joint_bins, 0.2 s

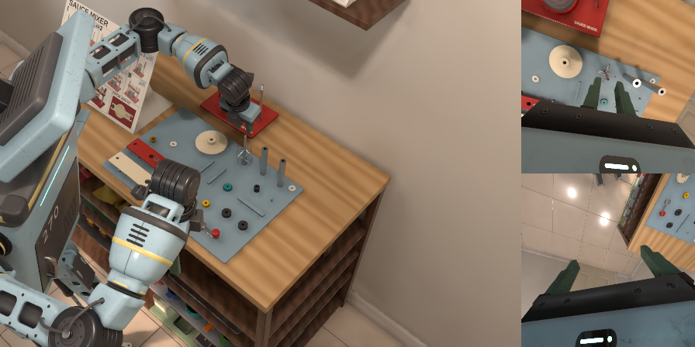R joints 111 25 -68 94 -76 115 -106, 418 -112 398, 0 1 -100, 0 100 1, 110. L joints 107 67 -102 101 77 -87 -82, 461 453 183, 12 23 -97, 90 -44 0, 26. Torso joints 511. Base. Camera 626 -758 1450, -6 63 -77, 99 15 5

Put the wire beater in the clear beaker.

128 128 128 128 128 128 128 255 127 128 128 129 127 129 128 60 128 128 128 128
